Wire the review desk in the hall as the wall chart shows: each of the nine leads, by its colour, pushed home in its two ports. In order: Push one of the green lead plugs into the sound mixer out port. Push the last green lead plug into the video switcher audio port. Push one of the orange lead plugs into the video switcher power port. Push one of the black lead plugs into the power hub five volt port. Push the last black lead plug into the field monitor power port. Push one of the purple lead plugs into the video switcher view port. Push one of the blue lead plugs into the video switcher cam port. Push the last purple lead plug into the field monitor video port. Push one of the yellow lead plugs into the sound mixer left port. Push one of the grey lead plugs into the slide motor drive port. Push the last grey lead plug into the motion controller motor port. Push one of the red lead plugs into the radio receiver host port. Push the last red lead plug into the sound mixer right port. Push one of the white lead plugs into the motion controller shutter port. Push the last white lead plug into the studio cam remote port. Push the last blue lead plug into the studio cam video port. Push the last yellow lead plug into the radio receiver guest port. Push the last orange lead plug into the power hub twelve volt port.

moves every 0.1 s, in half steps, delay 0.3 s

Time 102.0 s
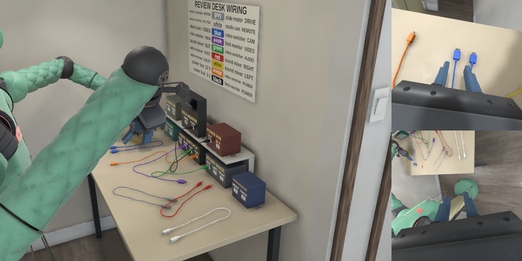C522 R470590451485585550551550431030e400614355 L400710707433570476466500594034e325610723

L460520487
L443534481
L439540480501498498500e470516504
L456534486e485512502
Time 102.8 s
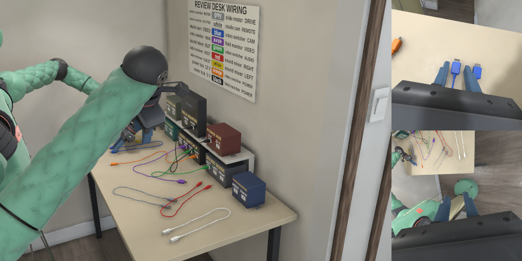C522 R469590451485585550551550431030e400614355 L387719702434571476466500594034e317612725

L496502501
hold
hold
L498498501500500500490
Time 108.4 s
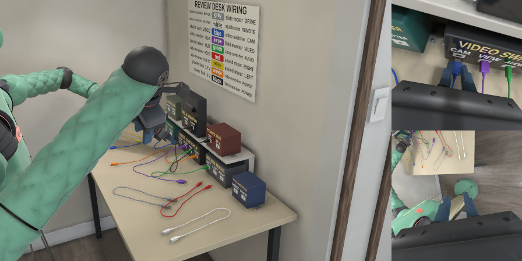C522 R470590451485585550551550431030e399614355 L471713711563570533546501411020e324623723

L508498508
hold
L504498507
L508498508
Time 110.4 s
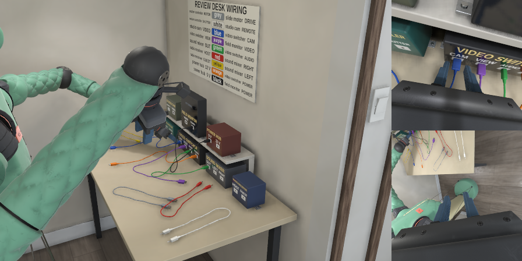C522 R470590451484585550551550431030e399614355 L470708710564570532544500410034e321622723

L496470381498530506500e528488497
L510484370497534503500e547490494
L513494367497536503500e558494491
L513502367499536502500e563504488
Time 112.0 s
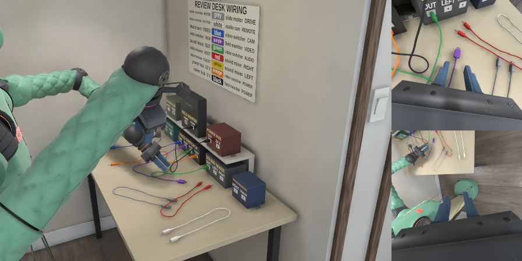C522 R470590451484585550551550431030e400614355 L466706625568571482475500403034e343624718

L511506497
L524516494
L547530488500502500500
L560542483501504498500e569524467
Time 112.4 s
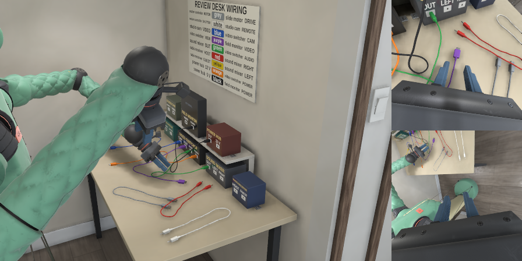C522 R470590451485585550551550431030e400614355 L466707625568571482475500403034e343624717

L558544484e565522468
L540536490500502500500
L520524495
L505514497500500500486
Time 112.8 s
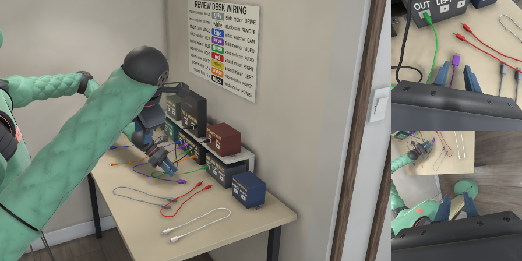C522 R470590451485585550551550431030e400614355 L476713623568571481473500404034e353628713

L498510501
L498508501
hold
hold
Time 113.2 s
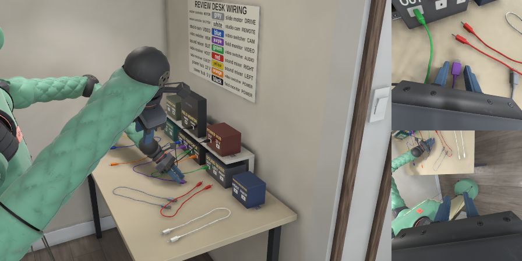C522 R470590451484585550551550431030e400614355 L482720621568571481472500404034e358631710

L498500499501500498490
L498500499501500498490
L498500499500500500490
hold
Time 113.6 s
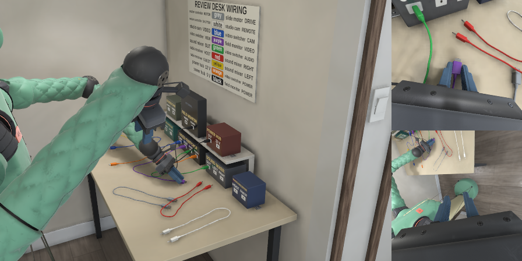C522 R470590451485585550551550431030e400614355 L482721621568571481473500404021e359632710

hold
hold
hold
L496486499
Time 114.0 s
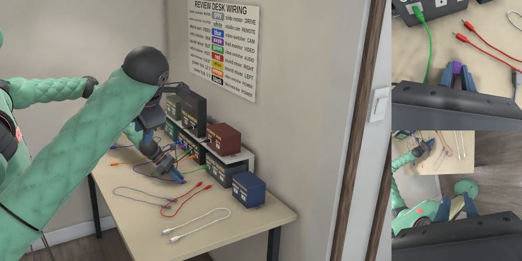C522 R470590451485585550551550431030e400614355 L482721621568571481473500404020e358633710

L491468495
L483438493e500458508
L475414491e497446510
L469396492e490434514
L468384496499496502500e486430515
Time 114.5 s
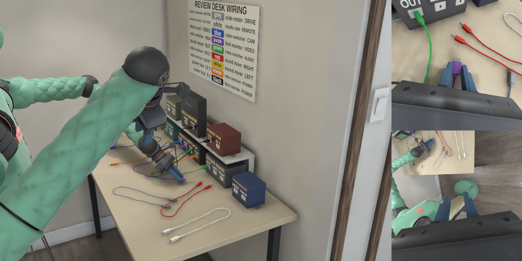C522 R470590451484585550551550431030e400614355 L481717620568571481473500404020e358631710

L473382516499490502500e477430517
L481388539501484502500e476432514
Re508498502 L489398565501476504500e469438515
Re508498502 L494408585501472504500e465446514
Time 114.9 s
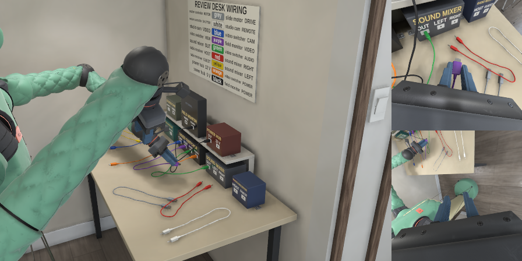C522 R470589451485585550551550431030e399614355 L475694619568571482475500403020e354618714

L496426600501470504500e464458511
L495444611499466504500e459470514
L494466623499466502500e455488515
L492482630501466498500e455500513
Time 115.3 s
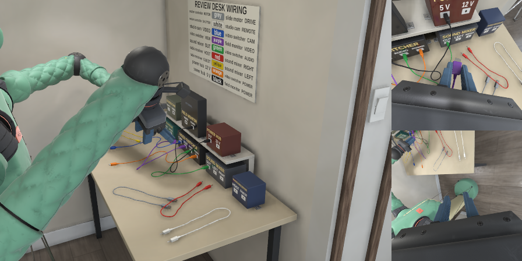C522 R470590451485585550551550431030e400614355 L474673635568573495493500400020e345604718

L489496634501466496500e453510512
Re510496503 L492498630503468497500e462510511
L497504628503468497500e473512507
L505506621502470494500e484510504
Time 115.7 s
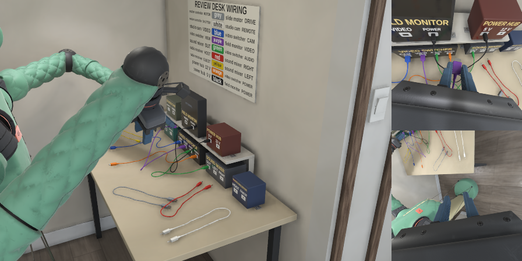C522 R470590451485585550551550431030e399613355 L472667662567573512519499402020e332600722

L514522597502478494500e502518501
L520530572503484497500e519520497
L521536545e528522495
L519540524502496499500e531520494
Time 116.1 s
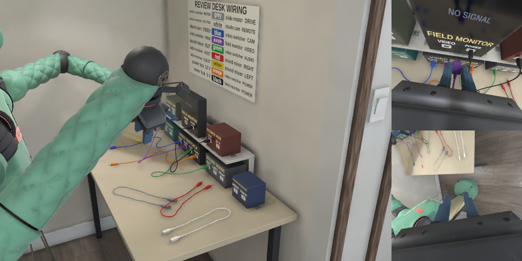C522 R470590451485585550551550431030e400614355 L473669689565571528540499408020e324602724

L511530511
L505518505
L499506502
hold
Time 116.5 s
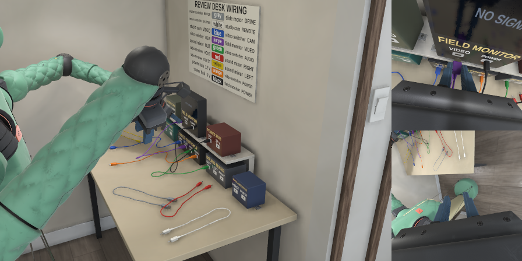C522 R470590451484585550551550431030e399613355 L478677698564570533546501411020e327606723

hold
hold
hold
hold
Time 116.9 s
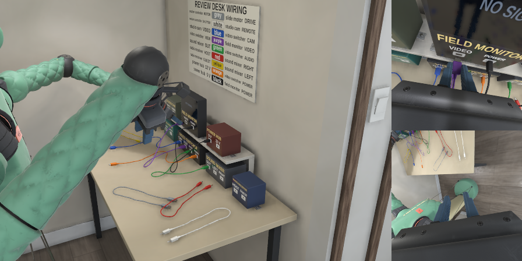C522 R470590451485585550551550431030e399613355 L478679698564570533546501411020e328608723

hold
hold
hold
hold
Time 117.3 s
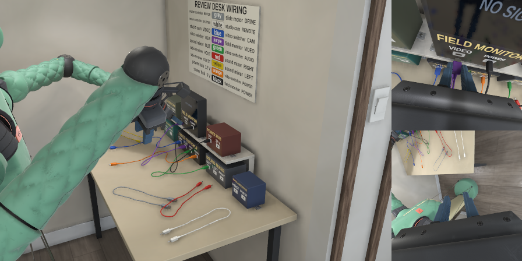C522 R470590451484585550551550431030e399613355 L478679698564570533546501411020e329608723

hold
hold
L499498502
L509496506
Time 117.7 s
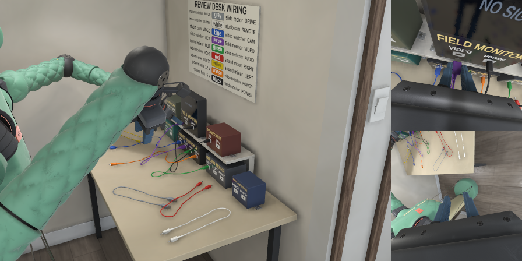C522 R470590451485585550551550431030e399613355 L478679698564570533546501411020e328608723

L516496510
L520496511
L520496511
L518496511
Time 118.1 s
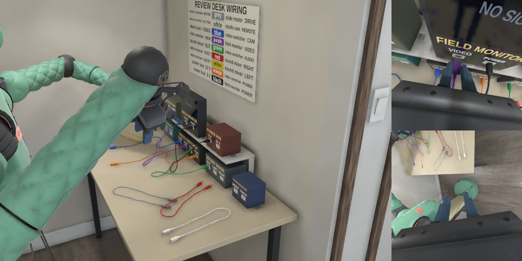C522 R470590451485585550551550431030e399613355 L480679699564570533546501411020e329608723

L512496509
L505496505
hold
L509496506
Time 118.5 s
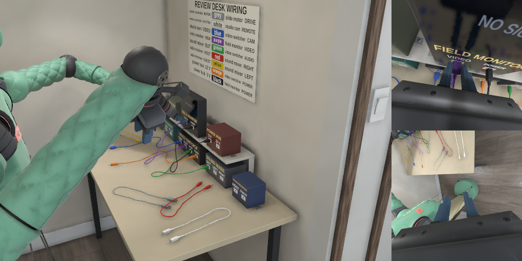C522 R470589451485585550552550431030e399613355 L483679700563571533546501411020e332608722

hold
hold
hold
L499498502501500498500
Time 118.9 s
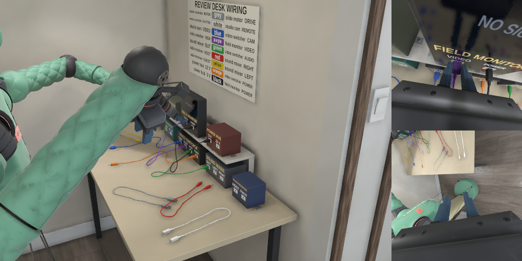C522 R470589451485585550552550431030e399613355 L483679700562571533546501411020e332608722

L499498502501502496514
hold
hold
hold
L494492500
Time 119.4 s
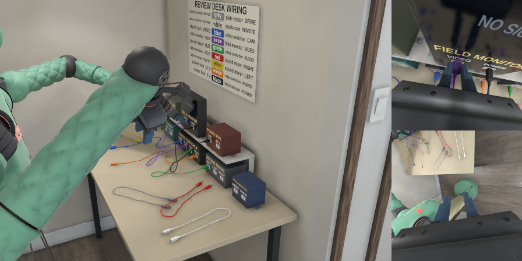C522 R470590451484585550551550431030e400613355 L483679700563570532545501411020e332608722

L485484496
L473476491
L456468486500502500500
Re508494502 L435466487498506501492e452484510
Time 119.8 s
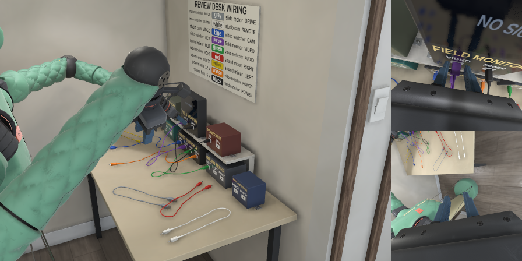C522 R470590451484585550551550431030e399613355 L483679701564570532545501411034e332608722

L414478498497514505500e422484514
Re506488502 L401498513496522507500e406492512
Re512498503 L402524534495532509500e397502512
L403546553497538510500e400504504
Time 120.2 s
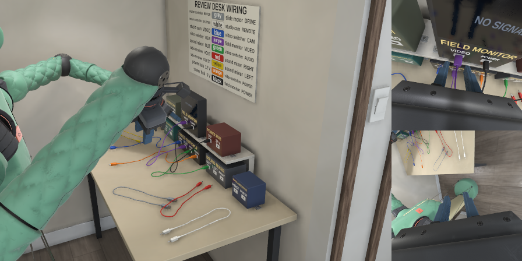C522 R470590451484585550551550431030e399613355 L474673698564570531543500410033e323606724

L416552567497540510500
Re508494502 L425556571498542508500e430498498
Re508496502 L430552568498540506500e445500498
L435542564499536502500e452506495
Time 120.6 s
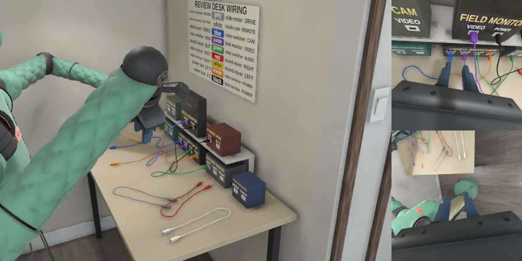C522 R469589451485585550552550431030e399613355 L453677704565575515522501402026e299605726

L437538558500534500500
L431540556500536500500
L430536554499534498500
L428538553497534495500
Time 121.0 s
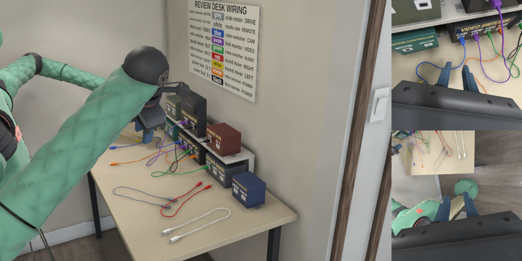C522 R470589451484585550551550431030e399613355 L438688719563578496493500400026e284605725

L423542556498536493500
L426544553498536493500
L428544551496536493500
L436540545496532493500
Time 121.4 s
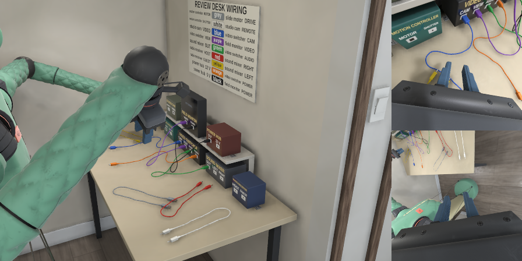C522 R470589451485585550551550431030e399613355 L423698731561576479467500405026e273610723

L452528531498522493500
L470516519497514495500
L486504507
hold
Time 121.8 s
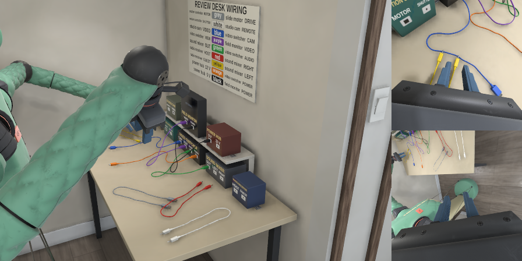C522 R470589451485585550551550431030e399613355 L408708742557572461444499417026e269615723

hold
hold
L498498499
hold
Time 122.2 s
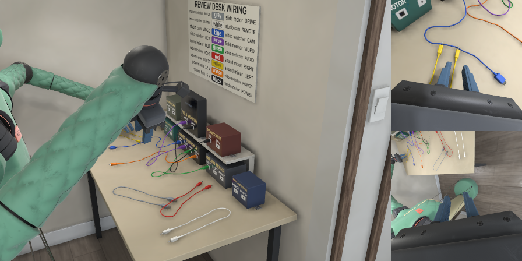C522 R470589451485585550551550431030e399613355 L404710745556570457439500421026e269616722

hold
L501498498
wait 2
L499496498
L509502490e523498506
L524508480500502500500
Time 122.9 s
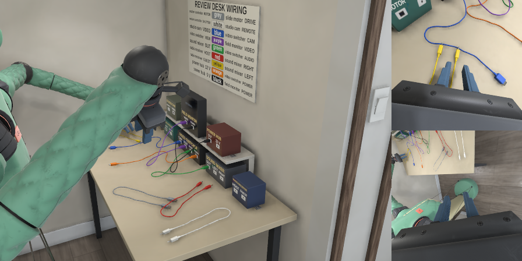C522 R470589451485585550551550431030e399613355 L404710745556571457439500421026e269616722

L542516468502504501500
L548524461502504501500
L537528469
L523528477
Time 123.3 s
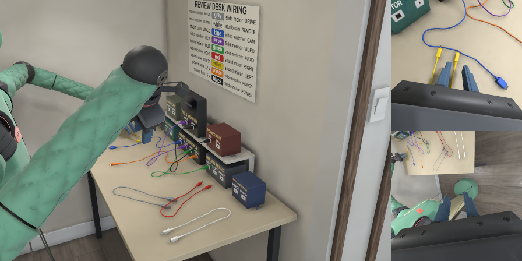C522 R469589451485585550551550430030e399613355 L408712742556571456438500421026e272616723

L509520488
L503510495
L498504499
hold
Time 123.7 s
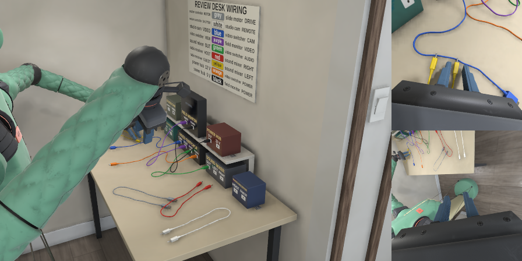C522 R470590451484585550551550431030e399613355 L415719736555571456437500422026e279618724

hold
L500496500500502500474
hold
L498498499
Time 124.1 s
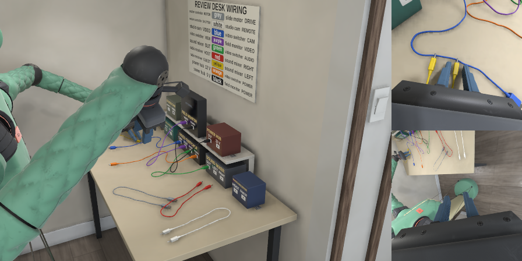C522 R470589451485585550551550431030e399613355 L415720736555571456437500422026e280619724

hold
hold
hold
L501486498500500500508
L503476495
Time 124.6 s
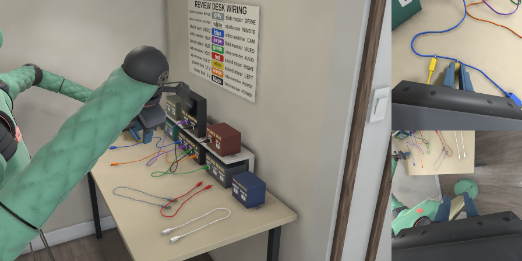C522 R470589451485585550551550431030e399613355 L416720736555571455437500423011e281619724

L518472480
L535478464
L542492457
L539508463
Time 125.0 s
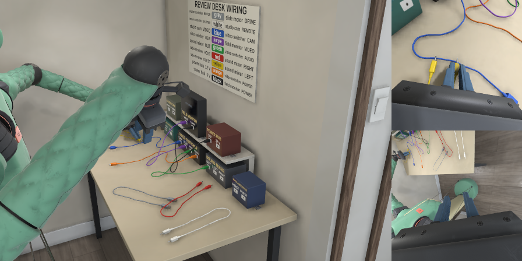C522 R470589451485585550551550431030e399613355 L416717735555571455437500423011e280619724

L526520474
L509524490e527508501
L499520498e518506501
L496512499e516506500
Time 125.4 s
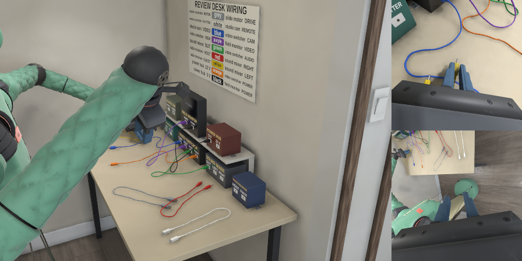C522 R470590451484585550551550431030e399613355 L425717727554571455437500423011e285619725

hold
L498504499
hold
hold
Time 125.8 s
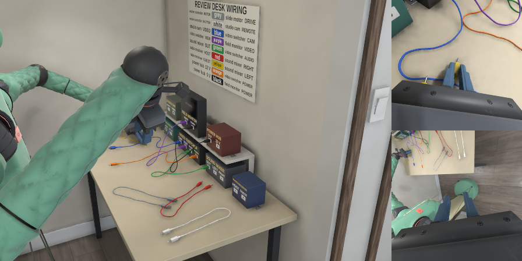C522 R470589451485585550551550431030e399613355 L425721726555571455437500423011e288620725

L499488498500498500490
L499468496
L498434485502496501500
L497406472501494502500
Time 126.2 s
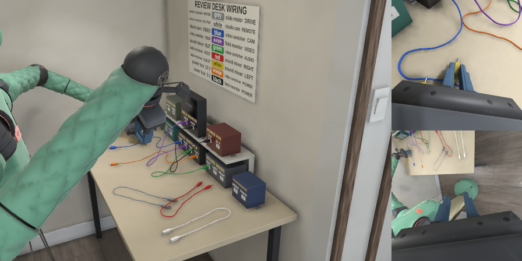C522 R470590451485585550551550431030e399613355 L425721726555571455437500423011e288620725

L496382460501490502500
L497372449501488502500e459456497
L498368446501486502500
L498368444501486502500
